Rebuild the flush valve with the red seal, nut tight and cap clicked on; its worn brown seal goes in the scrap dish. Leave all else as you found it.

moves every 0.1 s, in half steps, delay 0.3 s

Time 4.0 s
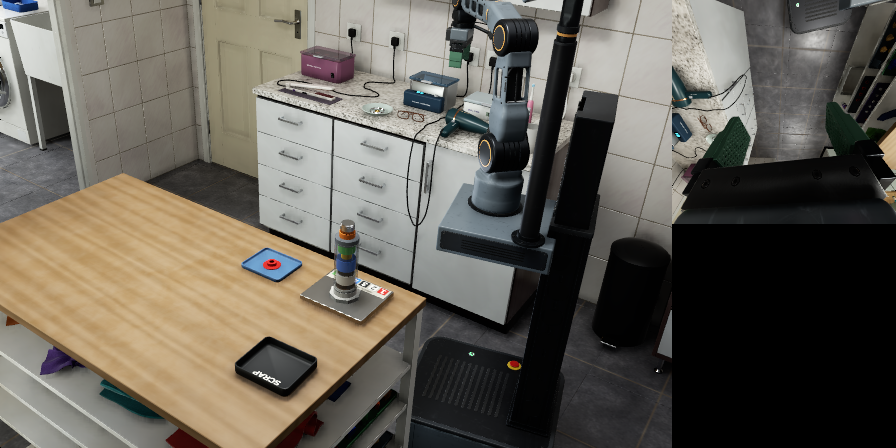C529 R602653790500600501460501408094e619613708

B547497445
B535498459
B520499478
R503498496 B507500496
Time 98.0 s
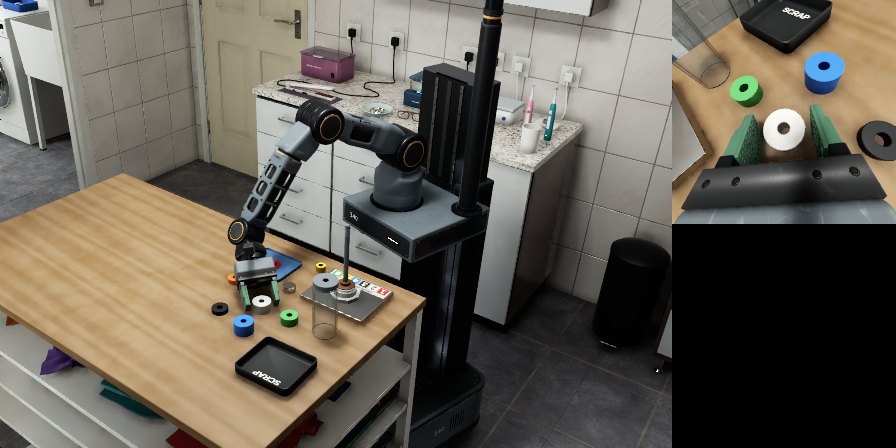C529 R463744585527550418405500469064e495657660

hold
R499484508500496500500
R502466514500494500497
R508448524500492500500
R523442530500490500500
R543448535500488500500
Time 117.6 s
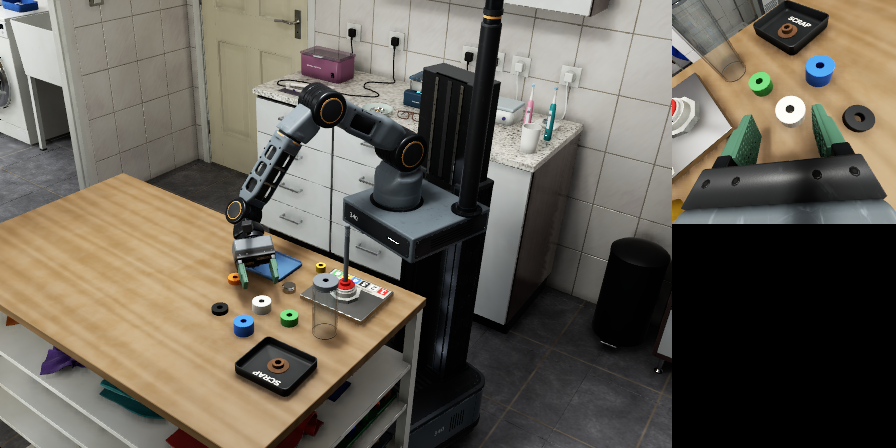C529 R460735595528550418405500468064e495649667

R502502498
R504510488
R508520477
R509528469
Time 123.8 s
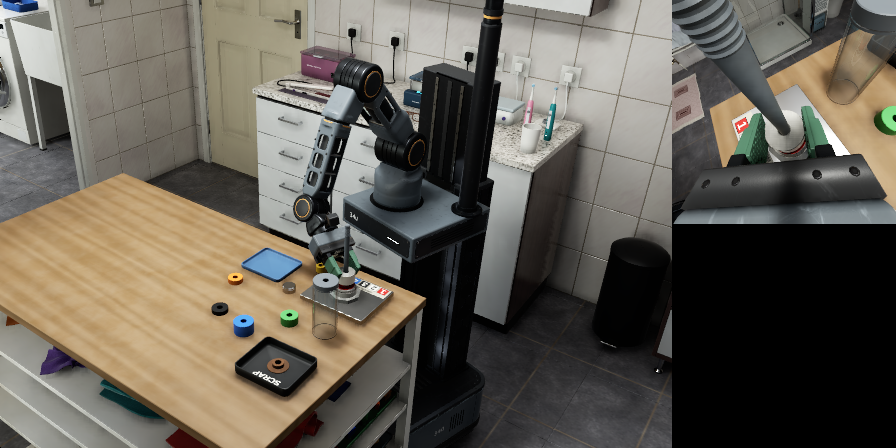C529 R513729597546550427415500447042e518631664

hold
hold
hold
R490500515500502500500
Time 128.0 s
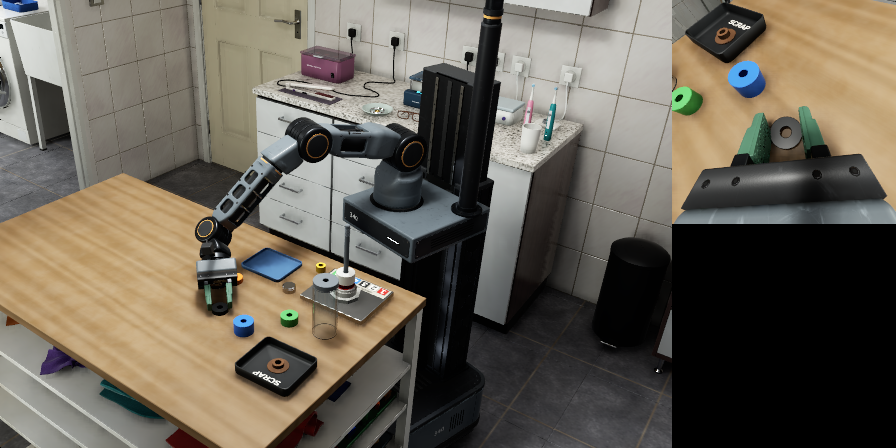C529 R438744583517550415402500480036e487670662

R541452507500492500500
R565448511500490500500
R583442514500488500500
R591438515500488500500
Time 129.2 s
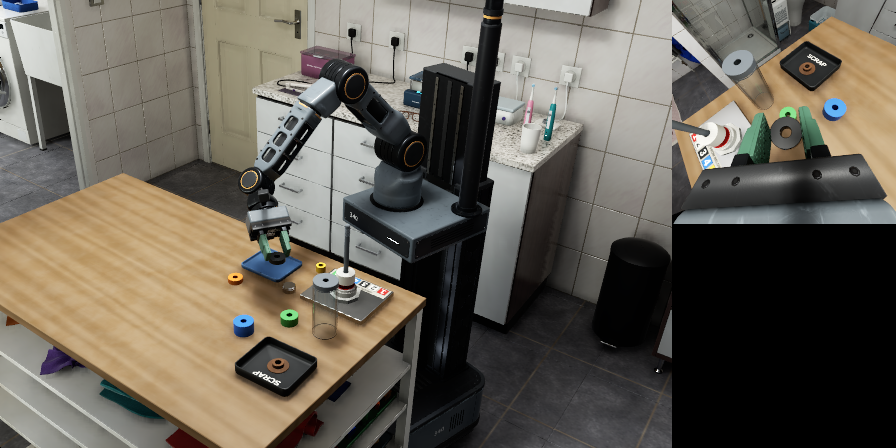C529 R475709590532550420407500463036e511632670

R594436517500486500500
R590438517500486500500
R577446513500488500500
R559460510500492498500
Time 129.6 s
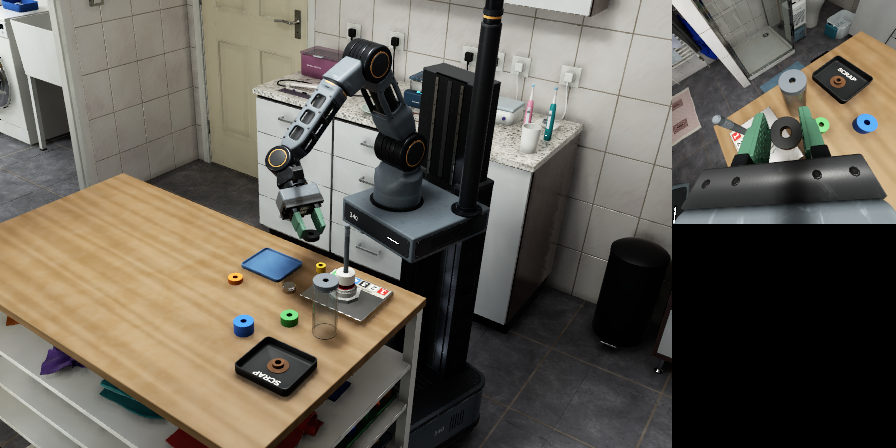C529 R495696593539550423411500455036e525621678

R538484506500494498500
R520508503
R506520501
R500522500
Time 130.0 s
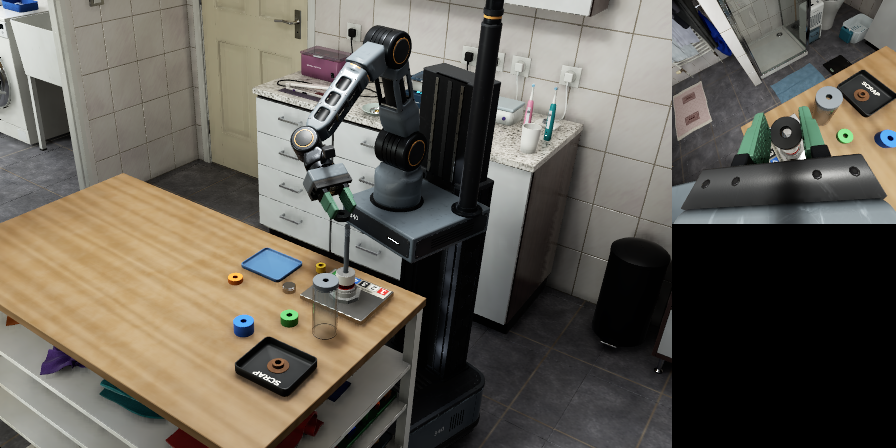C529 R511685596545550426415500448036e537615686

R500520500
R500520500
R500518500
R500514500
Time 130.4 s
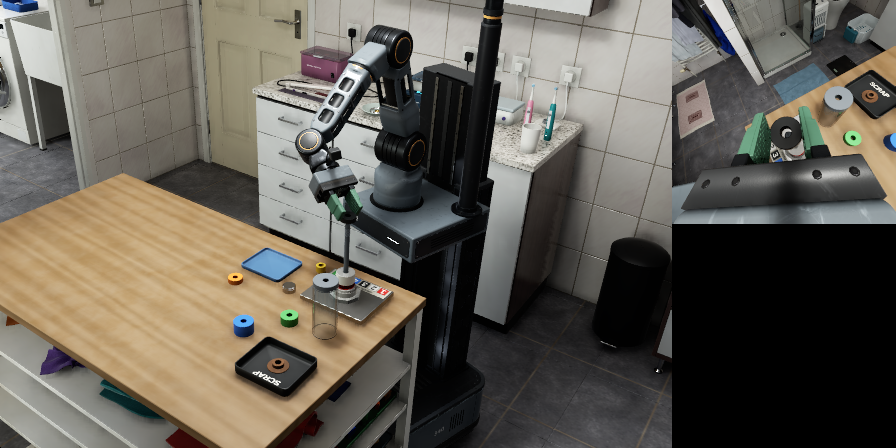C529 R514688597546550427415500447036e537615686

R500508500
hold
hold
hold
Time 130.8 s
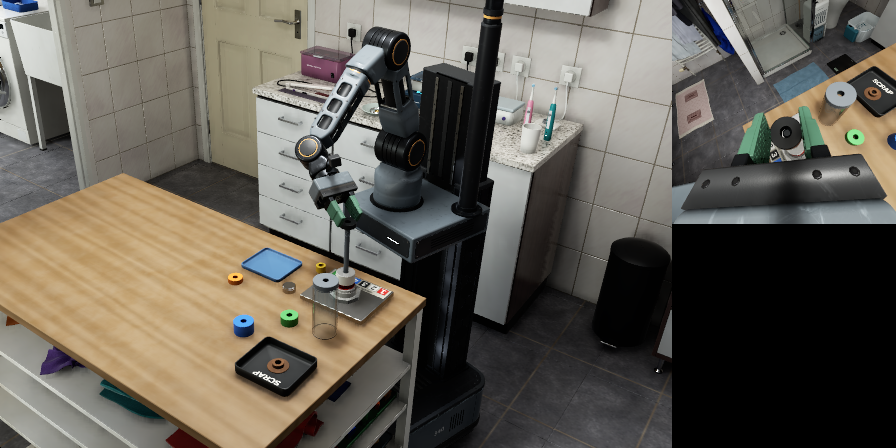C529 R514692597546550427415500447036e535616684

R500516500
R500534500
R498556500
R498568500
R500578500
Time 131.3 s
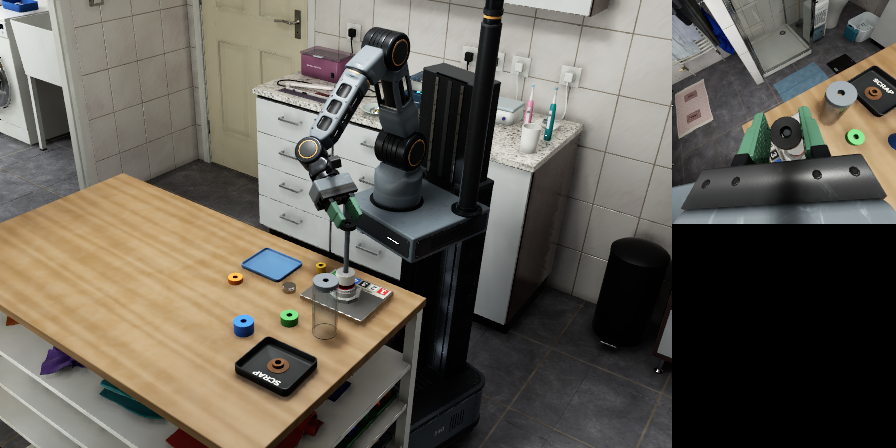C529 R514693597546550427415500447036e535616683

R500578500
R500572502
R500564502
R500548502
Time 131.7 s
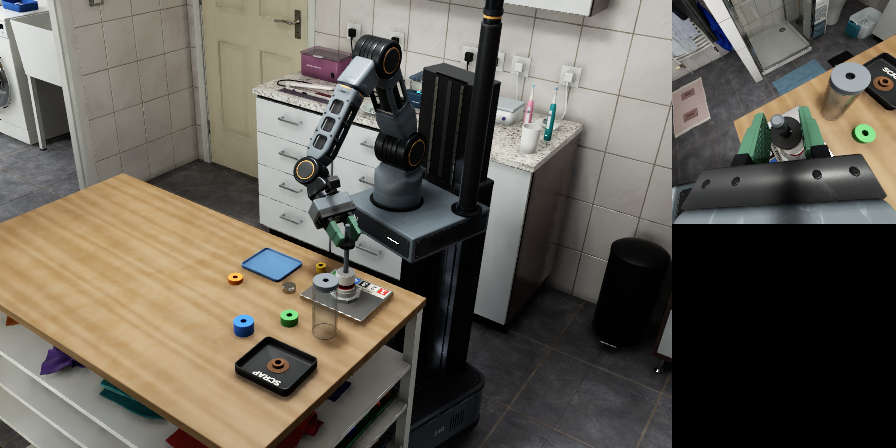C529 R513707597546550427415500447036e528620676

R500530500
R500518500
R500512500500500500523
hold
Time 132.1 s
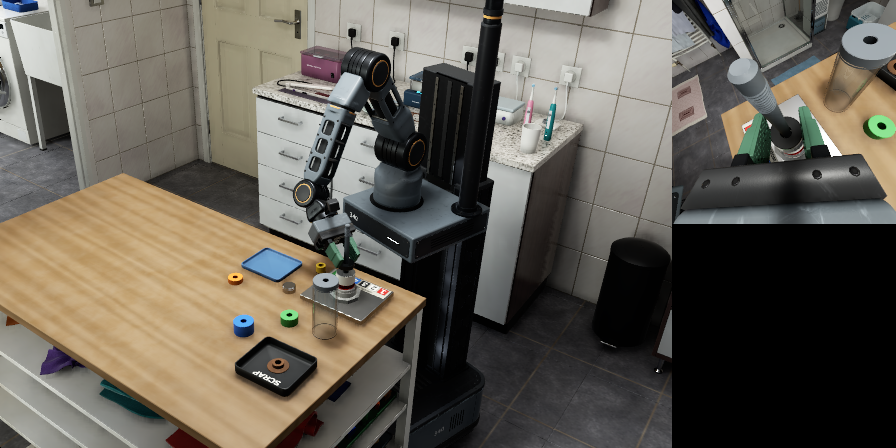C529 R513720597546550427415500447036e522626669

hold
hold
hold
hold
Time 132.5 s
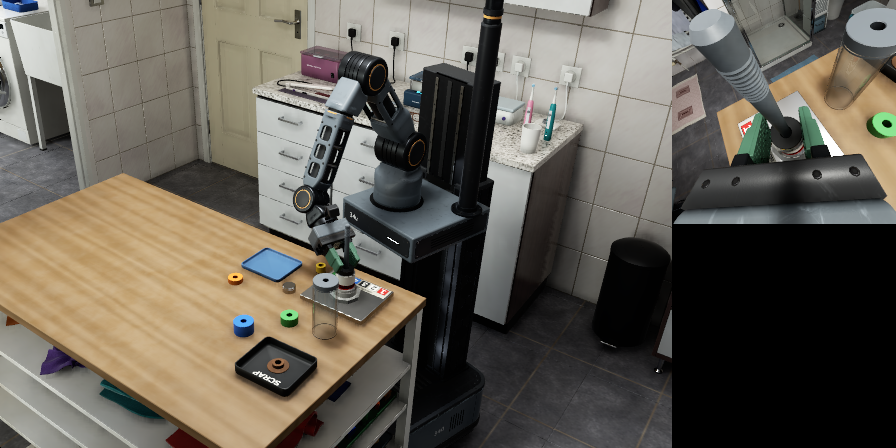C529 R513723597546550427415500447037e521627668

hold
hold
R490496513
R475490526500502500500
R458490532500506500500
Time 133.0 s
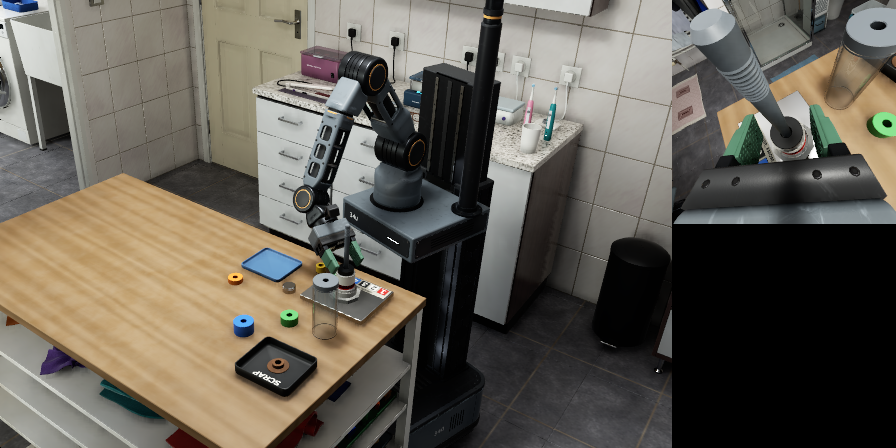C529 R513723597546550427415500447059e521627668

R445492526500510500500
R434502505500514500500
R426510484500520500503
R417520462500526500500
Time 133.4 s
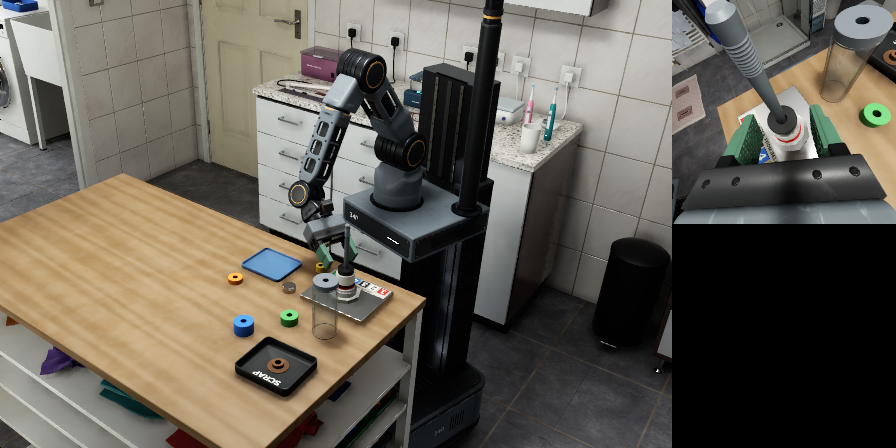C529 R508722601545550426414500448059e519626671

R411526449500530502504
R406528442500532502500
R404528442500532500505
R404528442500532500500
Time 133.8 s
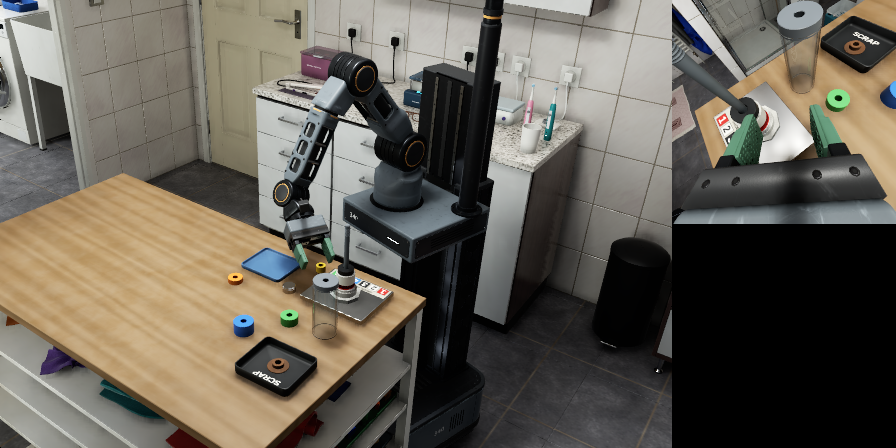C529 R493723598535550420408500460059e514630670

R404530442500532500500
R408528444500532502500
R417524450502530502500
R435518461500524502500
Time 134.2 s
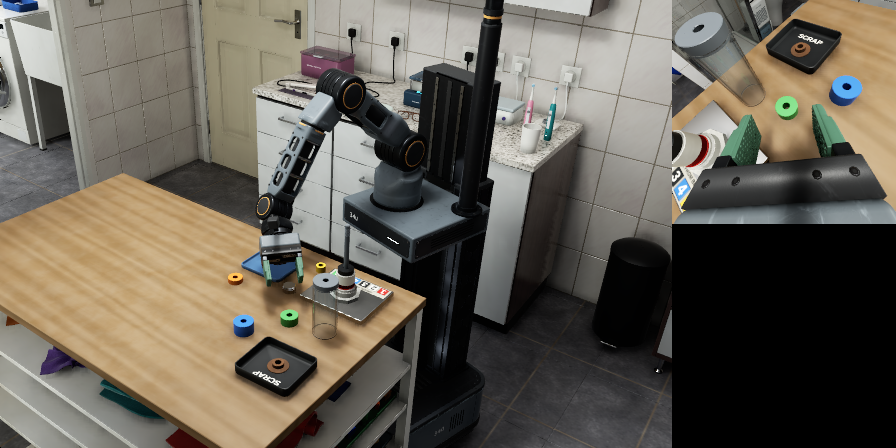C529 R474729586516550415402500481064e506639664

R458512473500516500500
R478506486
hold
hold
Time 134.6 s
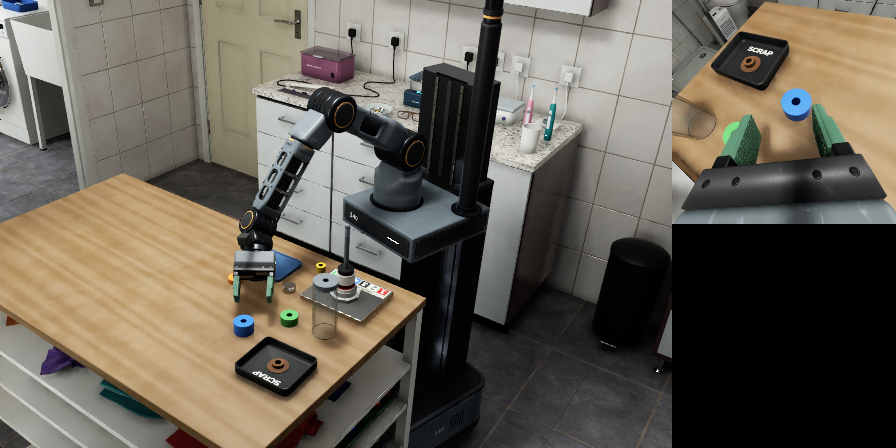C529 R457734576499550413400500501064e502649658

hold
R500510488
R500522474
R500530465
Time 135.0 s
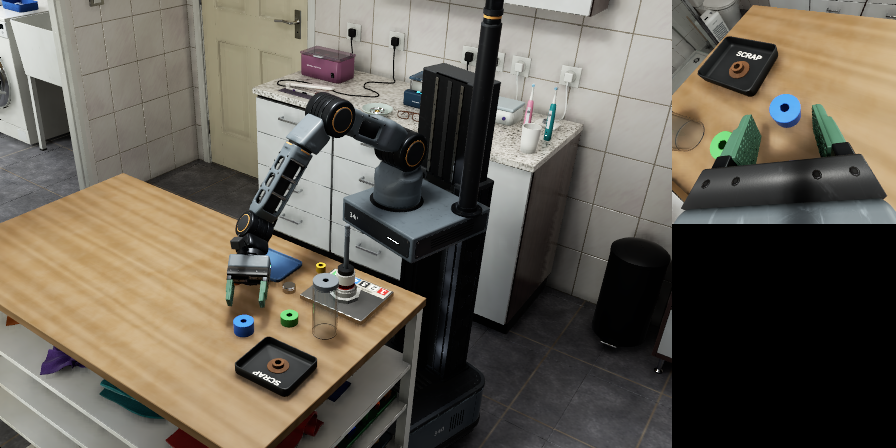C529 R454735574496550414400500505064e501651657

R498532465
R497526469
R498522475500502500474
R498512486
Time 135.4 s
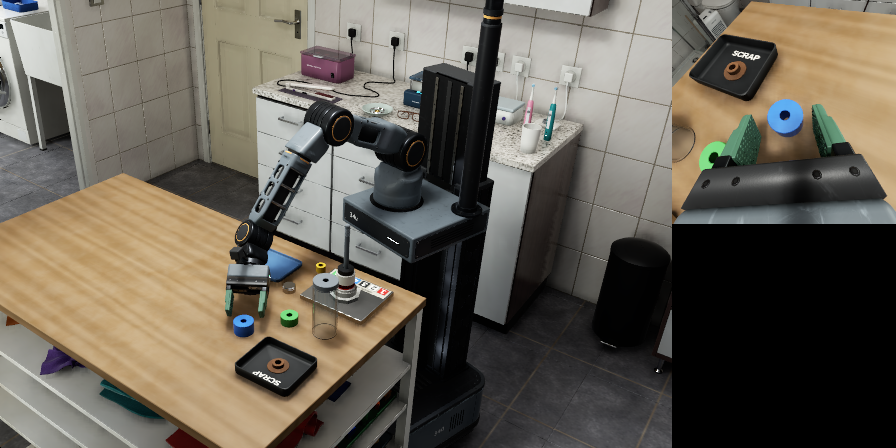C529 R454739568496550414400500504064e500655654

R499506494
hold
hold
hold
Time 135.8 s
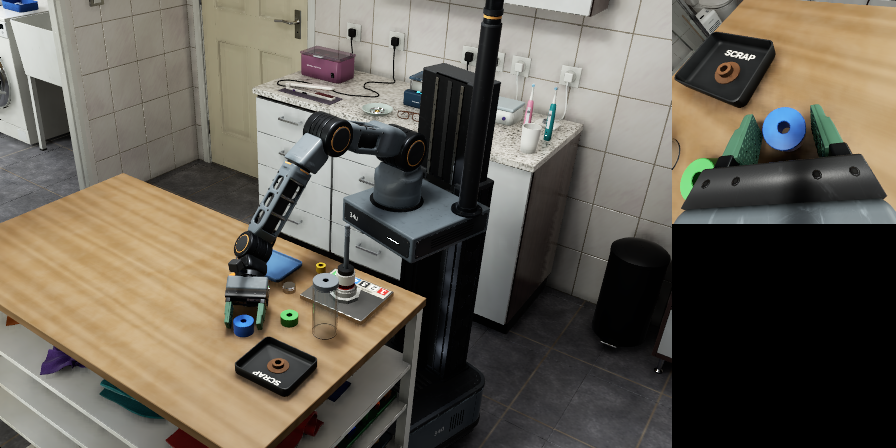C529 R453743564496550414400500505056e500661651

hold
R500500500500500500493
R500500500500500500504
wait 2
R502478502500498500500
R501454504500496500500
R502424512500490500500
R505408521500484500500
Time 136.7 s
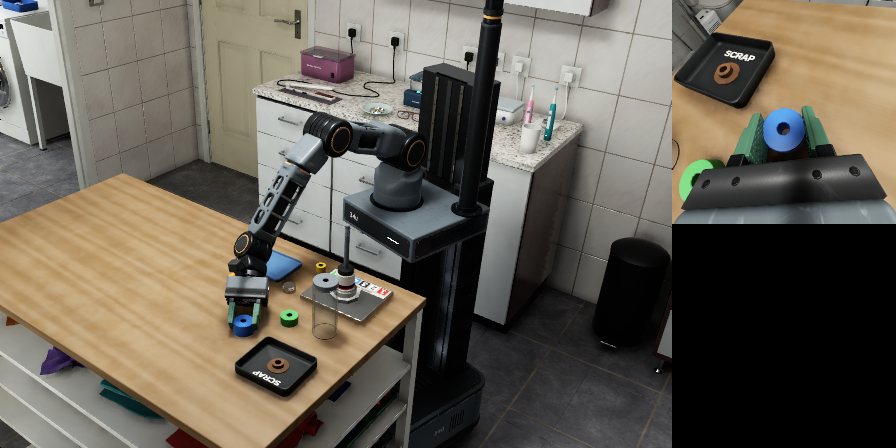C529 R453743564495550414400500505043e500662651

R515398531500480500500
R531400535500478500500
R555412537500476500500
R575426539500476500500
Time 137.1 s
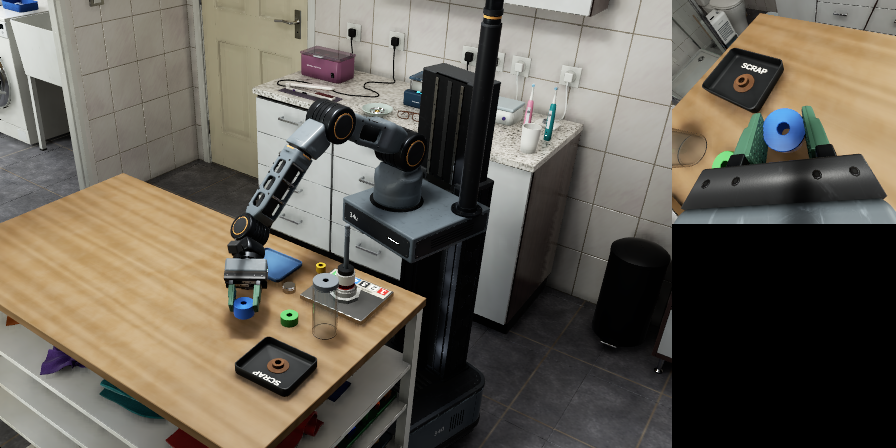C529 R454729566501550414400500499043e502652655

R587438540498478500500
R595442542498478498500
R598446542500476498500
R597448540500476500500
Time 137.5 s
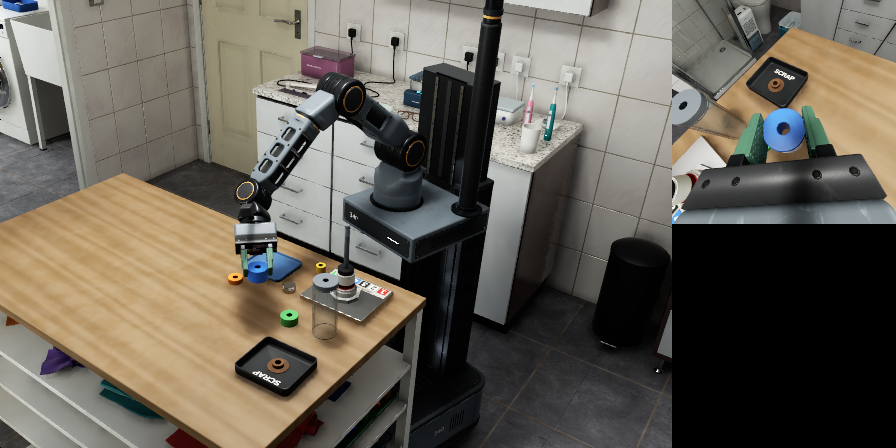C529 R464711574514550415401499483043e508638663

R597448540500478500500
R596446542500478500500
R598446542500476498500
R593448539500478498500
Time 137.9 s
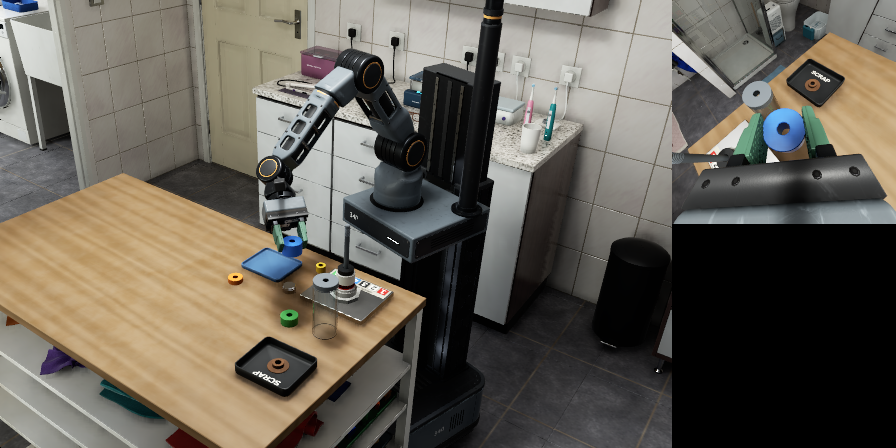C529 R484700583527550418405499468043e520626672

R580456533500480500500
R566466529500484500500
R542488517500490498500
R521508509500494498500
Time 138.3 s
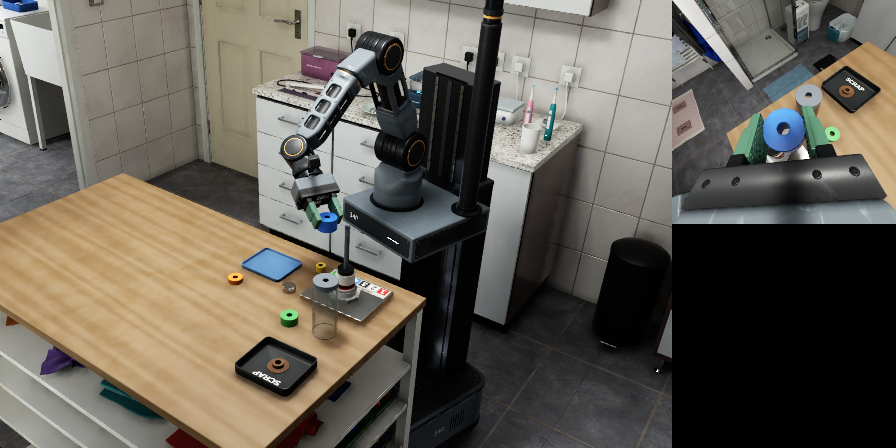C529 R504689592540550423411500454043e532617682

R508522503
R502524500
R502522500
R500518500
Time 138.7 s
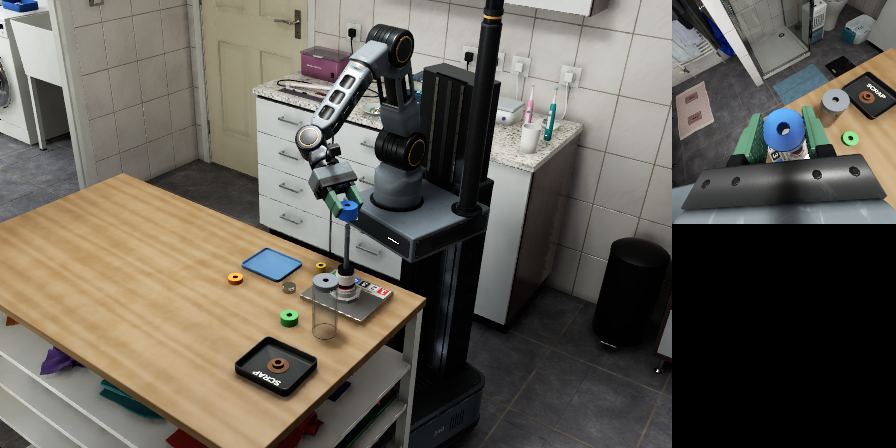C529 R513685597546550427415500447043e537615687

R500516500
R500516500
R500510500
hold
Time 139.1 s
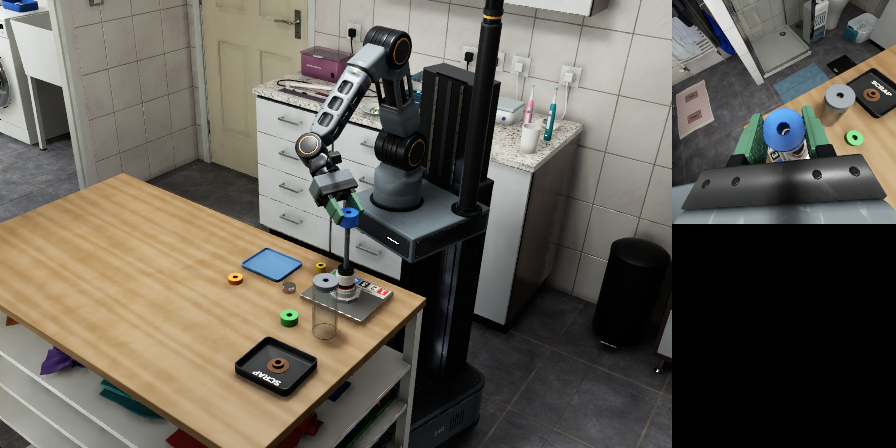C529 R514690597546550427415500447043e536616685

hold
R500520500
R500542500
R498566500
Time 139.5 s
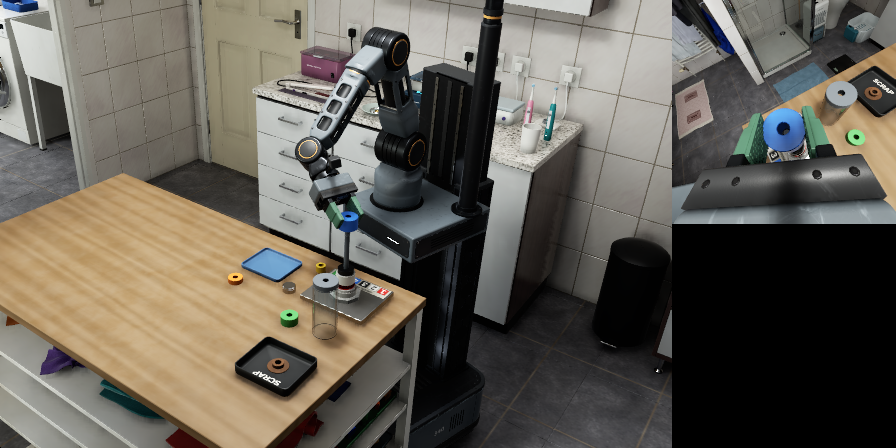C529 R514692597546550427415500447043e535616684

R498580500
R500586500
R500580500
R500562500
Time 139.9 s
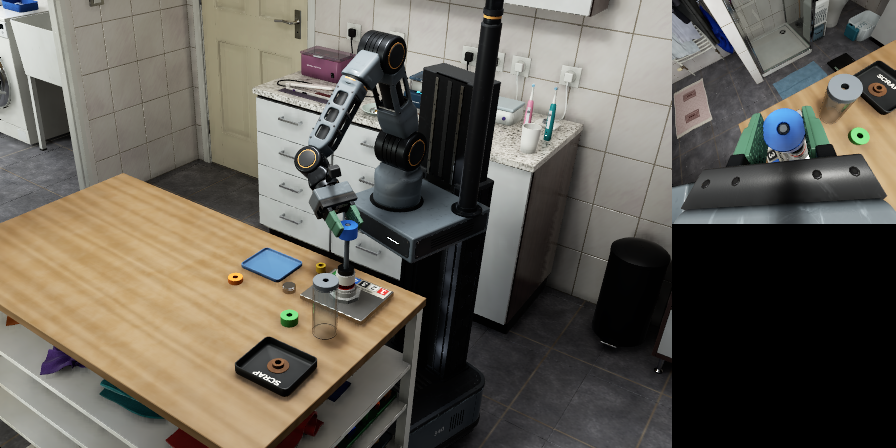C529 R514700597546550427415500447043e532618680

R500542500
R500524502
R500516502500500500523
hold
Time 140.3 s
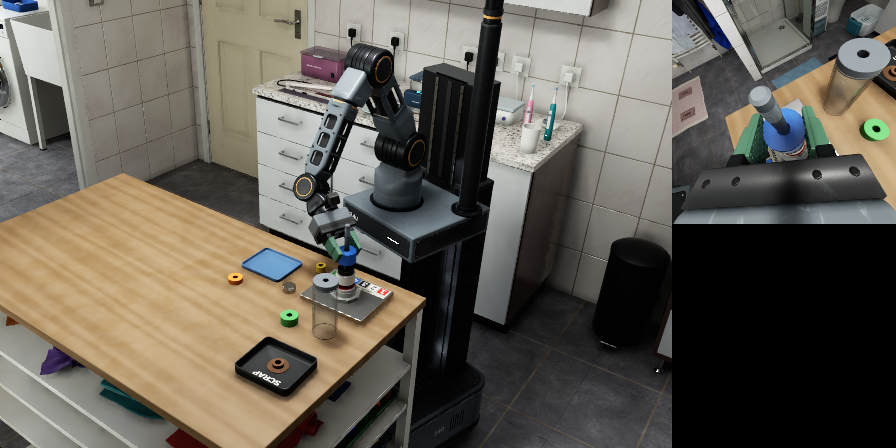C529 R513716596546550427415500447043e524624671

R500502500
hold
hold
hold
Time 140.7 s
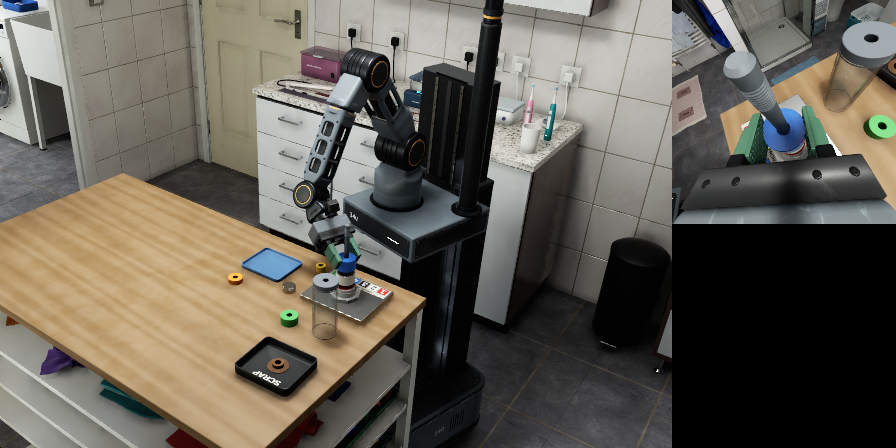C529 R513720597546550427415500447043e522626669

hold
hold
R492500515
R480502533500500500496
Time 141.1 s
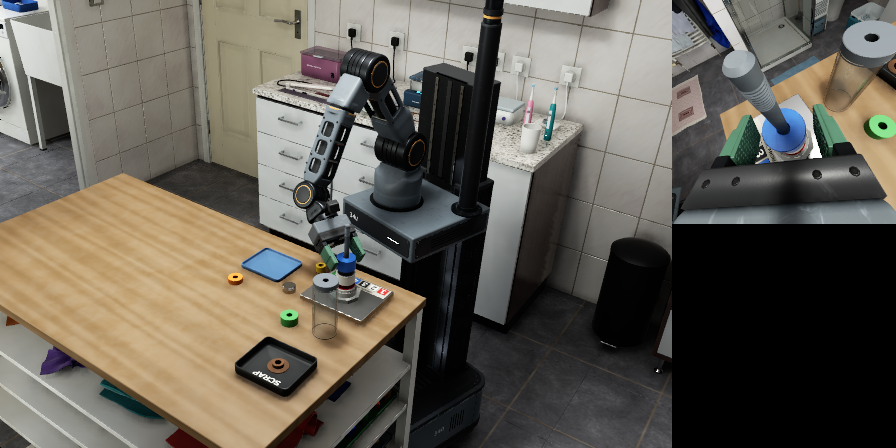C529 R513720597546550427415500447066e522626669

R469510556500502500500
R464520571500502500491
R461528581
R460532585500502500495
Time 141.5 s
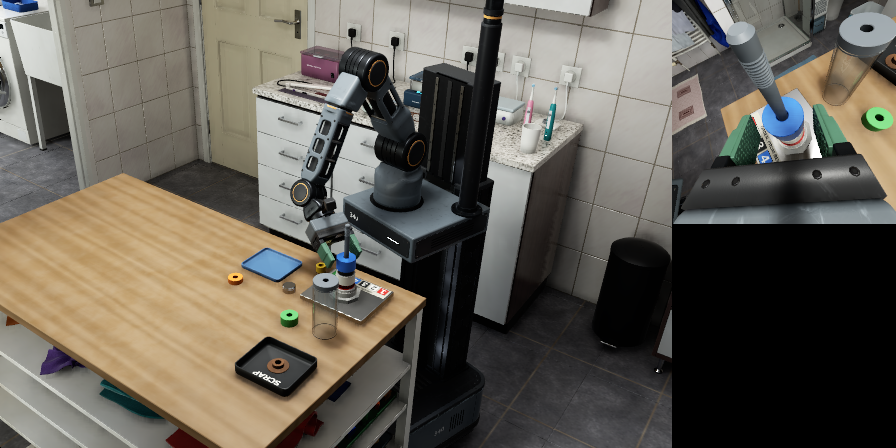C529 R511720601546550427415500447066e521626671

R462536587
R462536585500502500496
R462534581
R466530573500502500500
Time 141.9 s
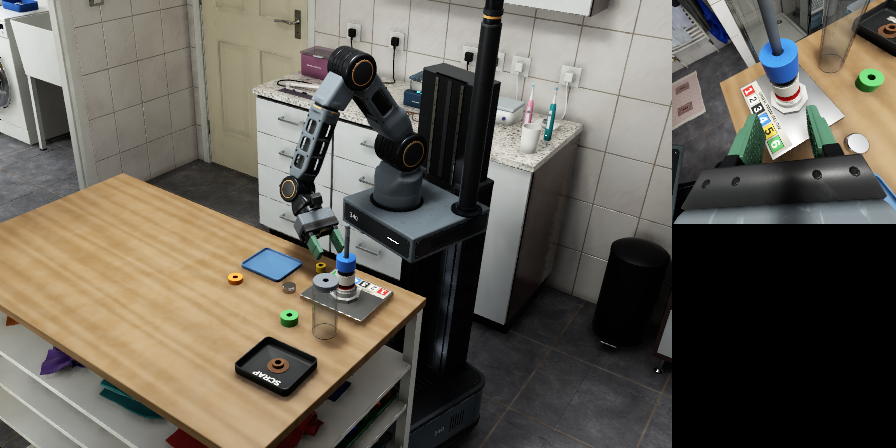C529 R502726618545550426414500448052e514627676

R475524557
R484516538
R491508517
hold
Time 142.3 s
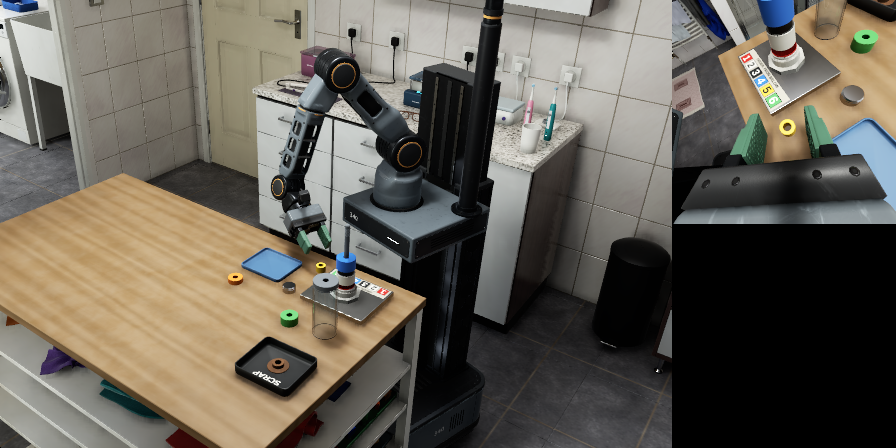C529 R494733635544549425414500450048e505631683

hold
hold
R506510491
R511522480
R517530472
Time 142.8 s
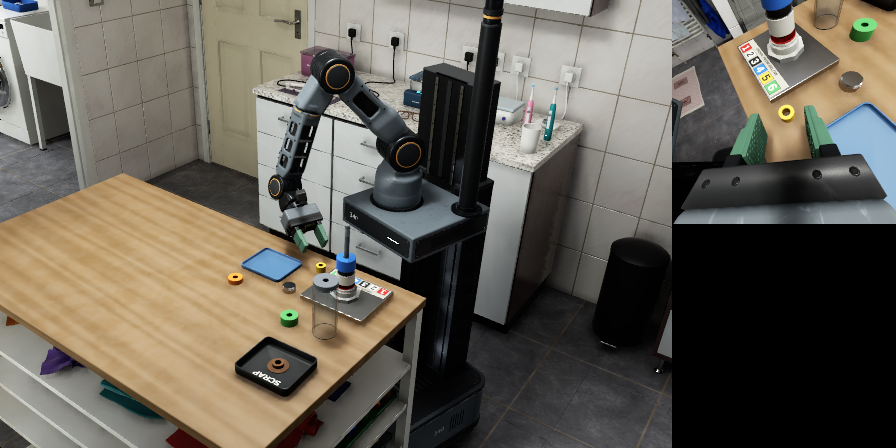C529 R493735638544550425414500450048e502632686

R517532470
R514528474502502500500
R512522478502502500471
R508512487500500500500
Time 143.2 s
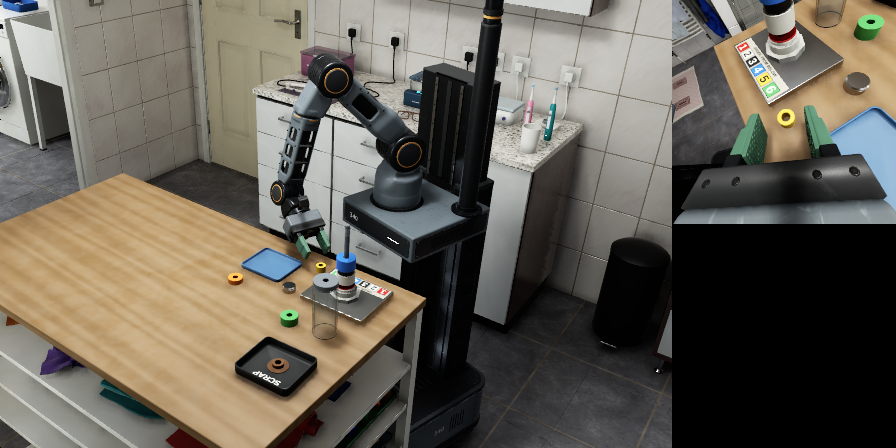C529 R495739634544550425414500449048e500635682

R503506494
hold
hold
hold
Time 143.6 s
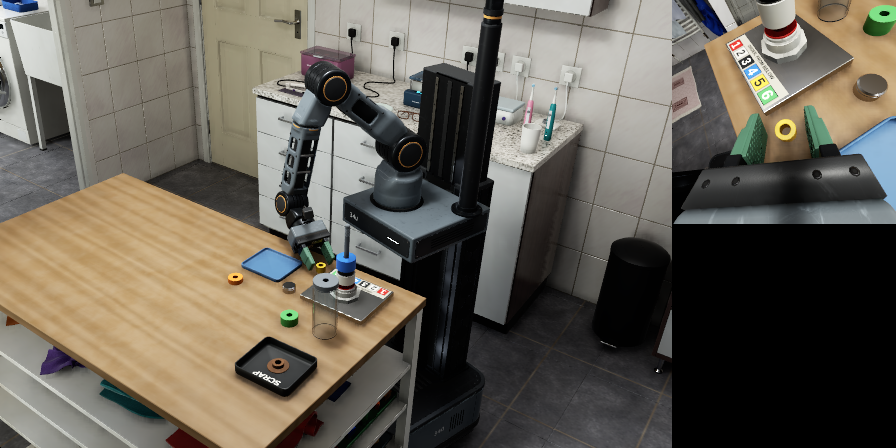C529 R497743630543550425413500450044e499638678

hold
hold
R500500500500500500493
R500500500500500500504
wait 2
R502480498
R503458494
R509434483
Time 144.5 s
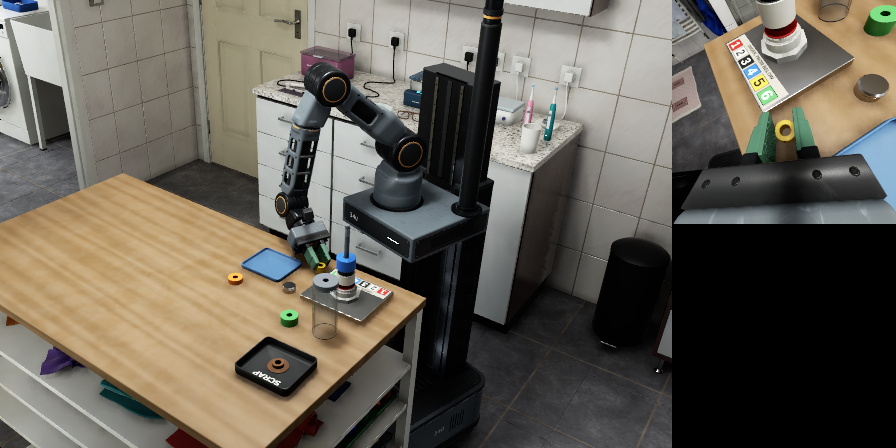C529 R497744629543550425413500450023e499638678

R513420470500498500500
R517410460
R520406455
R520404455500498500500
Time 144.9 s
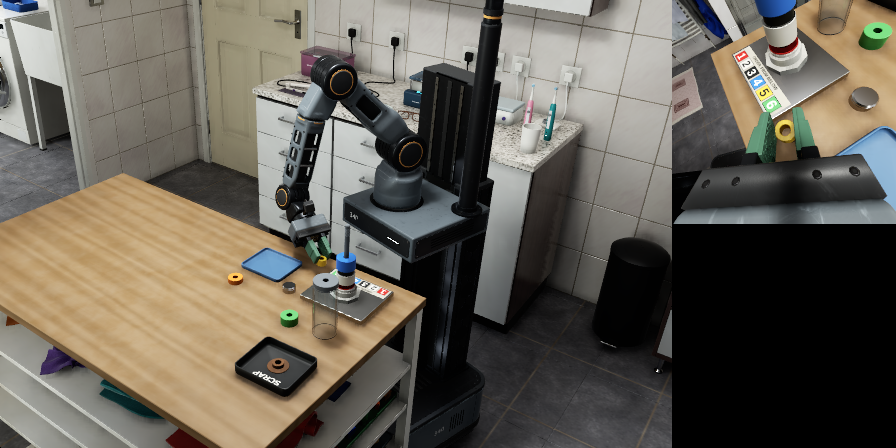C529 R498736628543550425413500450023e504632679

R520404455
R518404454498498500500
R518404454
R520406455
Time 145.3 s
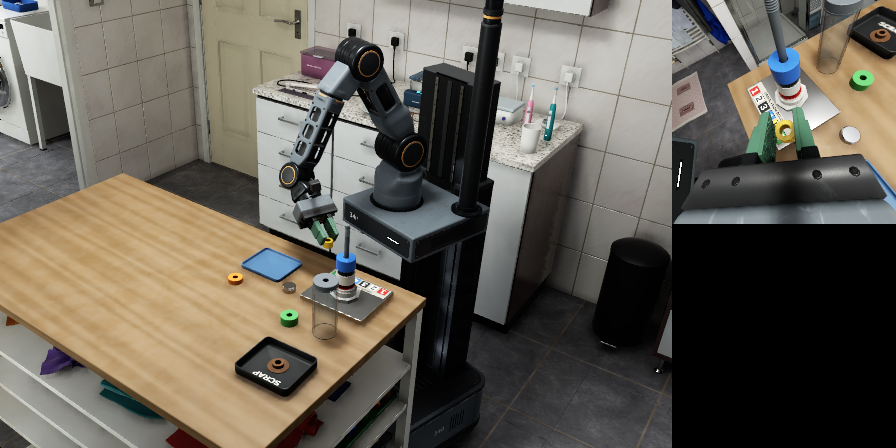C529 R502719620544551426414500449023e520621682

R519408457500498500500
R517424460
R516444462
R521468461
